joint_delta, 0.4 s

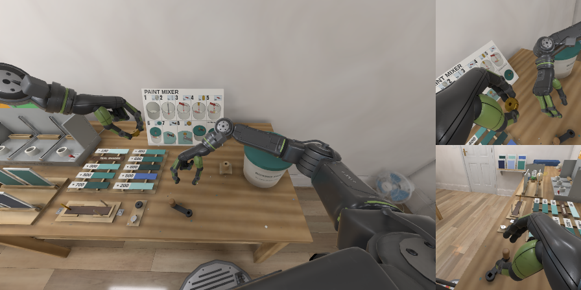R joints 61 31 -70 87 119 -64 -23, 401 14 158, -57 32 -76, 29 94 17, 42, tips 15 20 124, 24 76 126, 6 76 125, -10 40 65, -21 39 60. L joints 104 54 -92 97 124 -55 -4, 486 130 336, -20 -35 -92, -68 72 -13, 21, tips 15 -29 124, 24 -65 125, 7 -66 125, -10 -43 56, -22 -42 51. Torso joints 469. Base. Camera 102 -20 620, 68 -18 -72, -25 -97 0

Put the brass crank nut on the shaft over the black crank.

R476336486245524359317499t500499500i500498500m500498501r500500501l500500500 L501500500502499501502485t500491498i499504499m500506498r500500500l501501501 B500500500
